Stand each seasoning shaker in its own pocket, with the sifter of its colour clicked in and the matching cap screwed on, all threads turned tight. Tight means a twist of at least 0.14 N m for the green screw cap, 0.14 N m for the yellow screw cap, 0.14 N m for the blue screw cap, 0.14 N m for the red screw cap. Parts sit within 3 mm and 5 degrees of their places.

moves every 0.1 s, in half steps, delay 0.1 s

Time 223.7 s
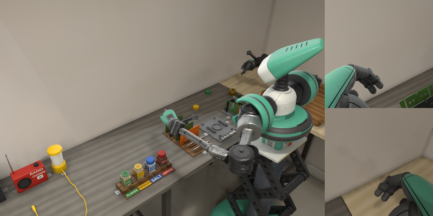C534 R642733728450584520529494595060t516509625i524584625m506584625r490541566l478539559e729714645 L510726561509580560545550426060t515491624i524416626m506416625r490460566l478461560e572695454

R423508476488494493500e431528532
R417496475492490490500e428516533
R415486471495488490500e428508533
R418480468497488489500e432500531
R426474468500488488500e434494527
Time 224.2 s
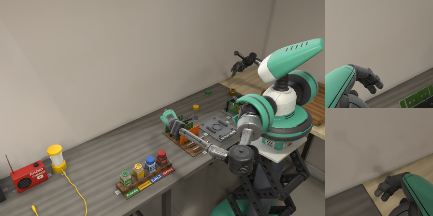C534 R620733720457590509521500598060t516509625i524584625m506584625r490541566l478539559e708721655 L510726561509580559545550426060t515491624i524416626m506416625r490460566l478461560e572695454

R435470469502490489500e441486523
R442472472502490489500e448484520
R454474476504492490500e456484515
R463478480502494492500e465488511
R474482484501496494500e474488508
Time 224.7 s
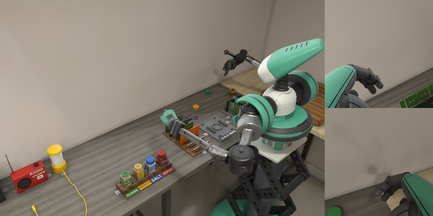C534 R607727714464593508514497599060t516509625i524584625m506584625r490541566l478539559e696718659 L510726561509580560545550426060t515491624i524416626m506416625r490460566l478461560e572695454

R485490491
R493492496501498498500
hold
hold
hold
R493516503502500508500
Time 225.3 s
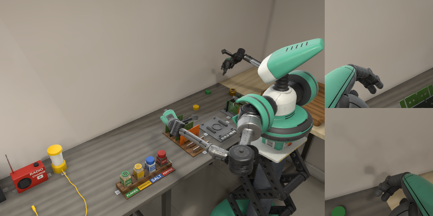C534 R604725712467594508512496599060t516509625i524584625m506584625r490541566l478539559e692716660 L510726561509580560545550426060t515491624i524416626m506416625r490460566l478461560e572695454

R487536506505500515500
R475564513508500521500
R464586516510502522500
R453606518
R447610521504502498500e458534488
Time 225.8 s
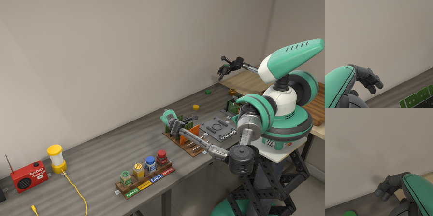C534 R597742715454588513514492599060t516509625i524584625m506584625r490541566l478539559e694725656 L510726561509580560545550426060t515491624i524416626m506416625r490460566l478461560e572695454

R449604522498500477500e424516498
R452592520490500459500e397498503
R460572515485500448500
R470554510484500446500
R481532505487500457500
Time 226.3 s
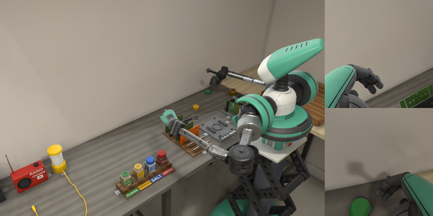C534 R587764720486599504512497599060t516509625i524584625m506584625r490541566l478539559e669724656 L510726561509580560545550426060t515491624i524416626m506416625r490460566l478461560e572695454

R489518503492500471500
R496508502496500483500
hold
hold
hold
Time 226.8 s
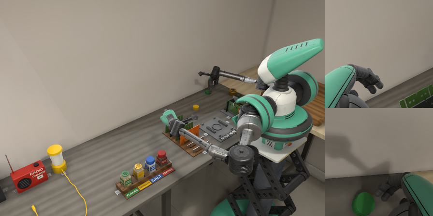C534 R586767720500600500511500599060t516509625i524584625m506584625r490541566l478539559e659721654 L510726561509580560545550426060t515491624i524416626m506416625r490460566l478461560e572695454

hold
R500500500
R498502503
R496502507
R495502509
R493502507
R495502509
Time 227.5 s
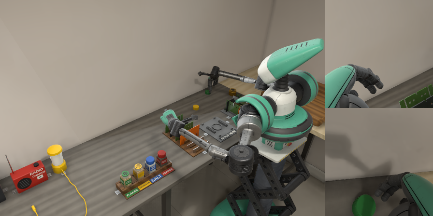C534 R585768722500600500512500599060t516509625i524584625m506584625r490541566l478539559e658720654 L510726561509580560545550426060t515491624i524416626m506416625r490460566l478461560e572695454

R495502509
R495502509
R495502509
R495502509
R495502509
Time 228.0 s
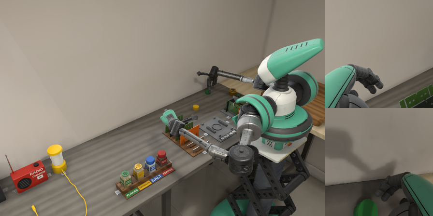C534 R584768724500600500512500599060t516509625i524584625m506584625r490541566l478539559e654719653 L510726561509580560545550426060t515491624i524416626m506416625r490460566l478461560e572695454

R495502509
R496504507
R497506505
R499510502
R500510500
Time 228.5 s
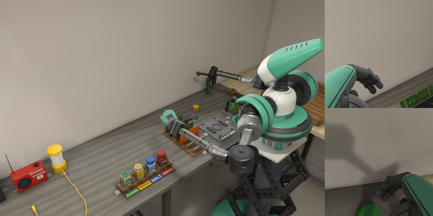C534 R582770726500600500511500599060t516509625i524584625m506584625r490541566l478539559e651718652 L510726561509580560545550426060t515491624i524416626m506416625r490460566l478461560e572695454

R500512500
R500512500
R500512500
R502512501
R500512500
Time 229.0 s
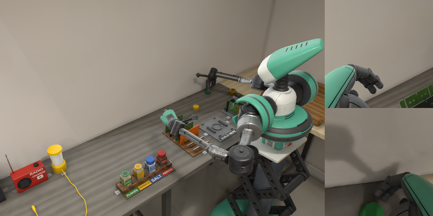C534 R582773726500600500511500599060t516509625i524584625m506584625r490541566l478539559e650718651 L510726561509580560545550426060t515491624i524416626m506416625r490460566l478461560e572695454

R501512498
R501510498
R500512500
R500512500
R500500500
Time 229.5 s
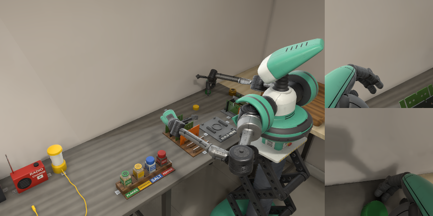C534 R583775726500600501512499599060t516509625i524584625m506584625r490541566l478539559e650719651 L510726561509580560545550426060t515491624i524416626m506416625r490460566l478461560e572695454

hold
hold
hold
hold
Ri499500501
R501498498t499502500i499497501m500497501
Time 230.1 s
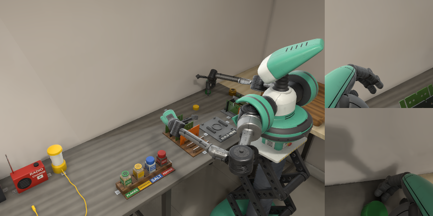C534 R582775726500600500511500599060t516509625i524584625m506584625r490541566l478539559e650719651 L510726561509580560545550426060t515491624i524416626m506416625r490460566l478461560e572695454

R499496497t499504500i500495500m500495500
R499494494i500496500m500495500
Rt500504500i500496500m500495500
R499496497t500504500i500495500m500495500
Rt500504500i500495500m500495500
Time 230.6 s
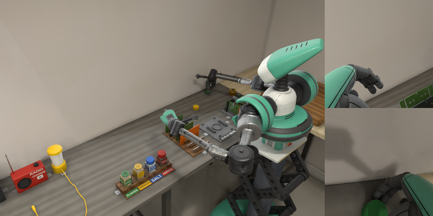C534 R582774725500600500511500599048t515515625i524578626m506577626r490541566l478539559e650719651 L510726561509580560545550426060t515491624i524416626m506416625r490460566l478461560e572695454

Rt500504500i500494500m500495500
Rt500504500i500494500m500495500
Rt500504500i500494500m500495500
Rt500501500i500498500m500499500
R500498500500498500500t501511498i499495498m500496498r500500499l500500499
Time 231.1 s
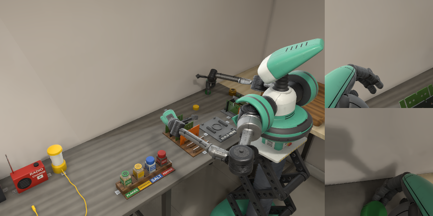C534 R582774725500600500511500599039t515517625i524571626m506571626r490541566l478539559e650719651 L510726561509580560545550426060t515491624i524416626m506416625r490460566l478461560e572695454

R501490498501498503500t502521496i499491498m500492497r500500497l500500497
R500482496502496504500t502528493i499487497m499488496l501500497
R502472489506488509500t502526493r500500497
R500466481511476516500t502527493i498485496m500487496r500500497l501501498
R503466469518464525500l501501498
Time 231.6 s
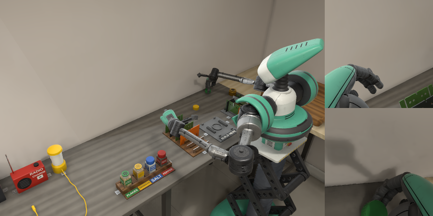C534 R582769723493600505502495600036t515520624i524571626m506571625r490540562l479540556e660723654 L510726561509580560545550426060t515491624i524416626m506416625r490460566l478461560e572695454

R504470460523454531500r500500497l500500498
R505476454526448535500l500500498
R503480450525444536500m499487496r500501497l500500498
R500482446525442536500e610506493
R500484443523442535500l500501498e597496492
